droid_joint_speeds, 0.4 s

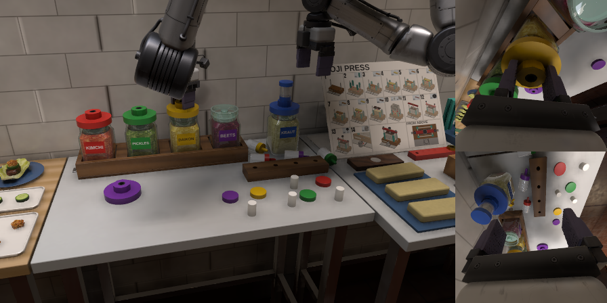R joints -28 -1 -38 137 -18 -114 -53, 160 -61 299, -1 1 -100, -98 17 1, 94. L joints -1 25 -24 107 20 -92 133, 364 237 189, 6 0 -100, -96 -26 -6, 43. Torso joints 653. Base. Camera -581 598 515, 79 -43 -44, -47 -88 0

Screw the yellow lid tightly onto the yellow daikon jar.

[0.00, 0.00, 0.00, 0.00, 0.00, 0.00, 0.00, 0.00, 0.03, -0.02, 0.01, -0.09, 0.07, -0.03, -0.04, 0.65, 0.000, 0.000, 0.000, 0.000]
